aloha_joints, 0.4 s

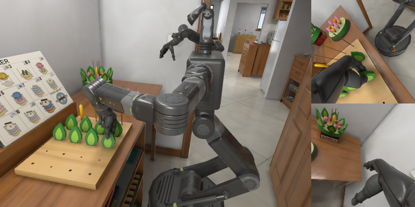R joints 78 109 -37 136 92 -89 52, 282 -412 274, 1 0 -100, 93 -37 0, 96, tips 15 -12 123, 21 106 124, 4 106 125, -13 107 122, -28 104 102. L joints 80 84 -77 107 107 -80 -64, 360 398 77, -2 28 -96, -7 96 28, 4, tips 15 -39 124, 23 -58 125, 6 -58 125, -10 -40 64, -21 -39 57. Torso joints 250. Base. Camera 25 1026 536, 20 -89 -40, -97 -24 5
[1.401, 1.459, -1.345, 1.869, 1.868, -1.397, -1.122, 0.04, 0.015, -0.039, 0.124, 0.023, -0.058, 0.125, 0.006, -0.058, 0.125, -0.010, -0.040, 0.064, -0.021, -0.039, 0.057, 1.370, 1.909, -0.642, 2.378, 1.613, -1.549, 0.901, 1.00, 0.015, -0.012, 0.123, 0.021, 0.106, 0.124, 0.004, 0.106, 0.125, -0.013, 0.107, 0.122, -0.028, 0.104, 0.102, 0.250, 0.000, 0.000, 0.000]

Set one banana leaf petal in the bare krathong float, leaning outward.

[1.484, 1.446, -1.257, 1.865, 1.917, -1.546, -1.060, 0.00, 0.017, -0.052, 0.119, 0.022, -0.050, 0.122, 0.005, -0.051, 0.122, -0.009, -0.040, 0.059, -0.021, -0.039, 0.054, 1.370, 1.909, -0.642, 2.377, 1.613, -1.548, 0.901, 1.00, 0.015, -0.012, 0.123, 0.021, 0.106, 0.124, 0.004, 0.106, 0.125, -0.013, 0.107, 0.122, -0.028, 0.104, 0.102, 0.250, 0.000, 0.000, 0.000]
